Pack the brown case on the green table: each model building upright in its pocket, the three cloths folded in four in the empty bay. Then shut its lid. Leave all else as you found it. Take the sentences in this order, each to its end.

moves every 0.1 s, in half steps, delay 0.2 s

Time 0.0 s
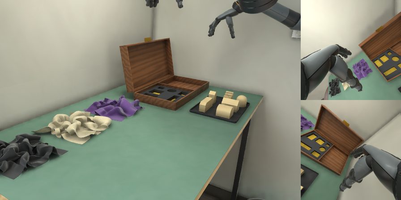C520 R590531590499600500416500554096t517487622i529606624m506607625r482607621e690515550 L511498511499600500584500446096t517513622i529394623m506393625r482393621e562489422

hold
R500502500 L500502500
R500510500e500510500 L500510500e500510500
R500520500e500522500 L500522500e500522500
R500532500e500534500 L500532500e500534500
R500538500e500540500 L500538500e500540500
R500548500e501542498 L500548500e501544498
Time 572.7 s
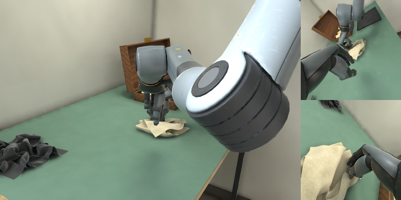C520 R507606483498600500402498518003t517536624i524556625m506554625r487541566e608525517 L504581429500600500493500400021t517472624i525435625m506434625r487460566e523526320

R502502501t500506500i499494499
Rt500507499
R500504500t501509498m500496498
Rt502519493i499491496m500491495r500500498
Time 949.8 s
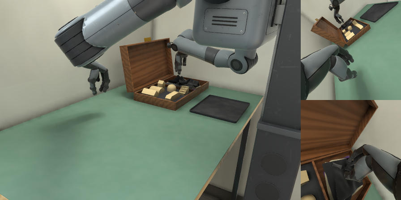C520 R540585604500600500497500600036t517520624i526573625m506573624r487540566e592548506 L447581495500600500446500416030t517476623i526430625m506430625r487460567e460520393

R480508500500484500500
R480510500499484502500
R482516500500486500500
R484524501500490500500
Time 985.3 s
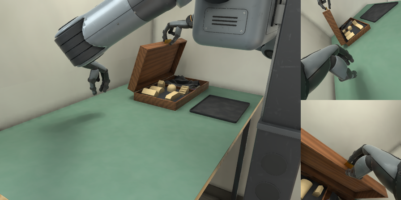C520 R523541585465591524423458548018t517529624i525564625m506564625r487540567e623533509 L447581494500600500446500416030t517476623i526430625m506430625r487460567e460520393

R523510484507500512500
R523512484506500511500
R525514485506500511500
R525514485507500512500
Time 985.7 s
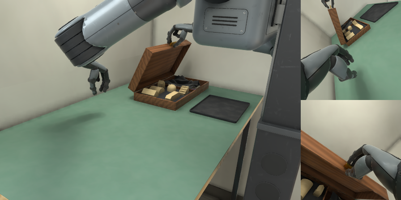C520 R528543582457586528428448546019t517529624i525564625m506564625r487540567e628534499 L447581495500600500446500416030t517476623i526430625m506430625r487460567e460520393

R522514486507500512500t500501499
R520514485506500510500
R518514486505498509500
R516514490505498509500
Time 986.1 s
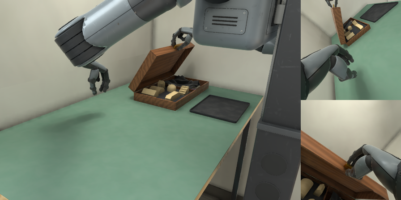C520 R533546579450580533433440543019t517529624i525564625m506564625r487540567e633532490 L447581494500600500446500416030t517476623i526430625m506430625r487460567e460520393

R515514492505500509500
R514512493504502506500t500501500
R511510494504500506500
R509508495504500506500
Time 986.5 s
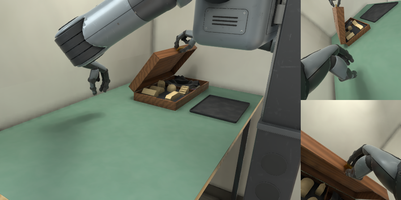C520 R537548577444575536436434540018t517529623i525564625m506564625r487540567e639527487 L447581494500600500446500416030t517476623i526430625m506430625r487460567e460520393

R507508494t500502500
R504504497501500503500
R501502498
hold
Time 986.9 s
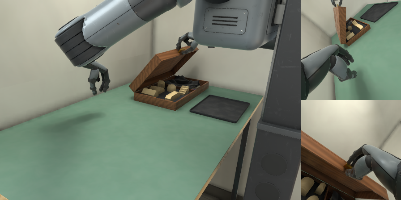C520 R539549575442573537439431539019t517529624i525564625m506564625r487540567e642522486 L447581494500600500446500416030t517476623i526430625m506430625r487460567e460520393

hold
R500502500t500499500i500502500m500503500
R503504499t500492500i501508500m500509499
R503504499t500485500i501513500m500514500
R503504499t500478499i502517500m500517500
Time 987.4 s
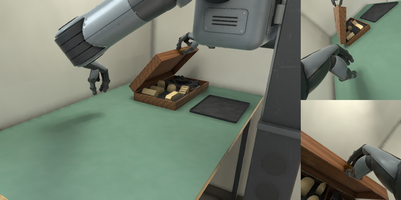C520 R539550575442572537439431539019t517529624i525564625m506564625r487540567e643521486 L447581494500600500446500416030t517476623i526430625m506430625r487460567e460520393

R503506499501500503500t500479498i501514500m500513500
R504506497t500484498
R504504497
R504502497t500499500m500501500
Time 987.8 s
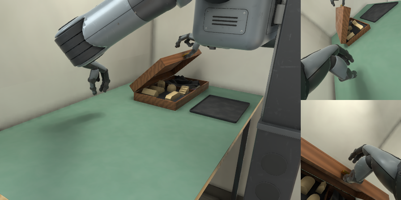C520 R540551575441572537439430538059t517506623i527582625m506582625r487540567e645519487 L447581494500600500446500416030t517476623i526430625m506430625r487460567e460520393

R504502497t501504501
R504504497t501506501
R504504497t501507501
R504504497t500507500
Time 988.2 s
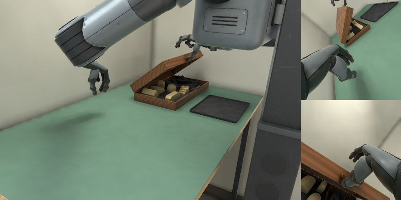C520 R540552574441571538440430538070t517499622i527585625m506585625r487540567e646517488 L447581495500600500446500416030t517476623i526430625m506430625r487460567e460520393

R504504497502498501500t500507500
R504504497t500507500
R503504499499500502500t500506501
R503502499t500505501
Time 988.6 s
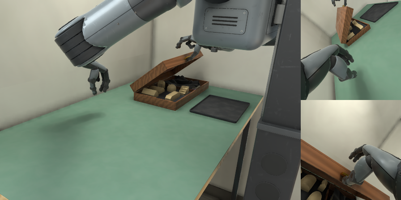C520 R541552574440571538440430537064t517505623i527585625m506585625r487540567e647513490 L447581494500600500446500416030t517476623i526430625m506430625r487460567e460520393

Rt500505501
R500500500
hold
hold
